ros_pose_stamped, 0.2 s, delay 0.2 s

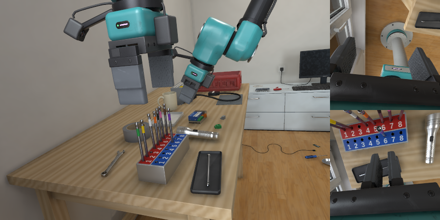R 641 -31 206, 50 -1 -87, -1 -100 0, 14. L 591 307 309, 0 0 -100, 0 -100 0, 94. Camera 440 610 369, 38 -88 -28, -92 -36 -12
right_pose: {position: {x: 0.6410, y: -0.0308, z: 0.2057}, orientation: {x: 0.966, y: -0.007, z: 0.258, w: 0.001}}
right_gripper: {position: 0.0136}
left_pose: {position: {x: 0.5910, y: 0.3072, z: 0.3093}, orientation: {x: 1.000, y: 0.000, z: 0.000, w: 0.001}}
left_gripper: {position: 0.0940}

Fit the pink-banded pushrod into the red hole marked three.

right_pose: {position: {x: 0.6732, y: -0.0549, z: 0.1991}, orientation: {x: 0.966, y: -0.007, z: 0.260, w: 0.004}}
left_pose: {position: {x: 0.5913, y: 0.3071, z: 0.3090}, orientation: {x: 1.000, y: 0.000, z: 0.000, w: 0.000}}
